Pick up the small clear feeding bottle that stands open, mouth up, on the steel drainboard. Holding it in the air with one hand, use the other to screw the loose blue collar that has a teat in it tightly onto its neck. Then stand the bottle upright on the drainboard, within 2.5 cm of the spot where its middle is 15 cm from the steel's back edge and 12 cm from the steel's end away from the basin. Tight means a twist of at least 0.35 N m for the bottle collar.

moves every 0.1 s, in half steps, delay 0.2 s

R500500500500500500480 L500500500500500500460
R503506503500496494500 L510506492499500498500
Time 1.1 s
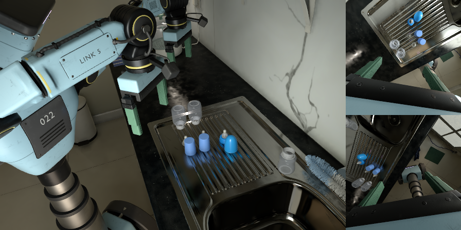C536 R477596381500600501454501411110e418556337 L495609471500600500454500411110e455579528

R509514505500492485500 L524512479498500494500e511498491
R516524508502488473500 L544522465496500491500e523498482
R524532512502482462500 L561532449493500488500e532500474
R528538515503476455500 L572538440491500484500e536496466
R529540518504474451500 L579540435491500484500
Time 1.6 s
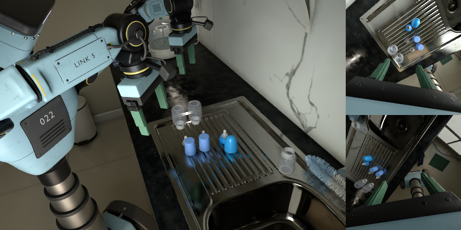C536 R481602384523597503466511407090e415556331 L505615462507600497454500411070e460579524

R528540521504474451500 L581540434491500482500
R528538521503474449500 L582540431491500482500
R528538521503474449500 L581540434491500482500
R527538523503474449500e496518474 L581540434491500482500e535490449
R525536524504474451500 L581540434490500480500e535494444
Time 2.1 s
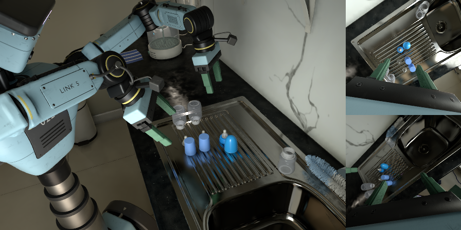C536 R489613389563576515497521402090e412560320 L527626444521597489454500411070e470576512

R523534525505474450500 L583540433490500480500e536502442
R524532522505474448500 L580540432491500482500e534508441
R523532523502474447500 L580538432491500482500e535512433
R523530523502474447500 L579538435491500482500e533518432
R521528524504474446500 L580538437491500482500e532526431
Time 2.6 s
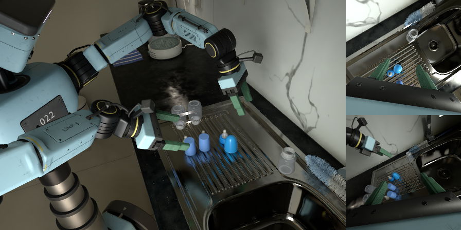C536 R495622394584544533527519406090e416578312 L546636428535592482454500411070e480577495

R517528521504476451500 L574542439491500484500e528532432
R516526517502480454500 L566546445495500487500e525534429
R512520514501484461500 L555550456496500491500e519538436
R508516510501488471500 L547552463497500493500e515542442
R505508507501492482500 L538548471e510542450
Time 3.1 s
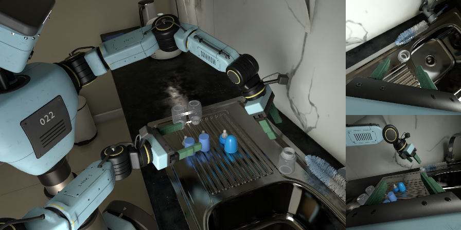C536 R499630400585504552552502415090e415613308 L566650412546586476454500411070e487585476

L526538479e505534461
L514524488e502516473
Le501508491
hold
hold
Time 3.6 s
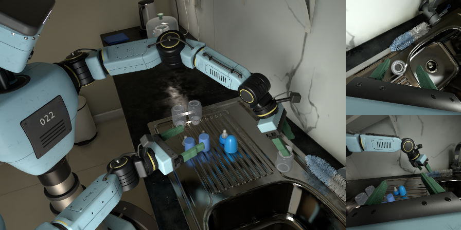C536 R500631400584500554554500416090e413620308 L571657408547585476454500411070e489593467

hold
L500500504500500500496
L492502518502500506500
L483504537505500513500
L475506556510500520500
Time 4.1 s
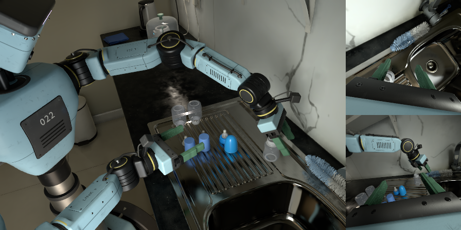C536 R500631400584500554554500416090e414620308 L570657409546586477454500411066e489593468

L470508564512500523500
L478516550509500518500e499496518
L487524531507500512500
L495530513
L497530503
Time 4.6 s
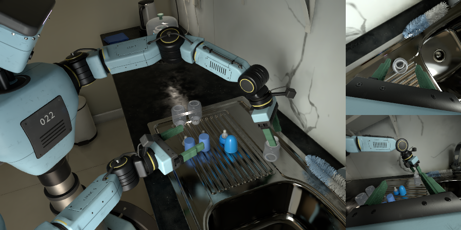C536 R500631400584500554554500416090e414620308 L564661422531594484454500411066e489592474

L498520501
L500506500
hold
L500500500500500500494
hold
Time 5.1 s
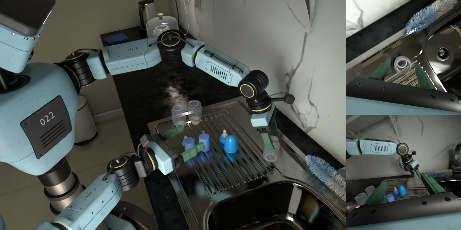C536 R500631400584500554554500416090e414620308 L564665423531594485454500411066e489594474

L500500500500500500494
L500500500500500500494
hold
L500500500500500500494
hold
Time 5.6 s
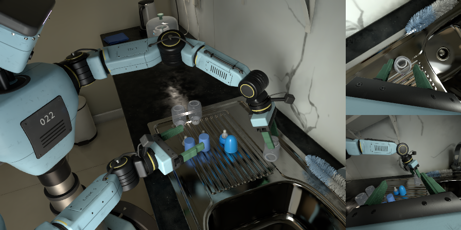C536 R500631400584500554554500416090e414620308 L564665423531594485454500411048e489594474

L500500500500500500494
hold
L500500500500500500494
hold
L500500500500500500494
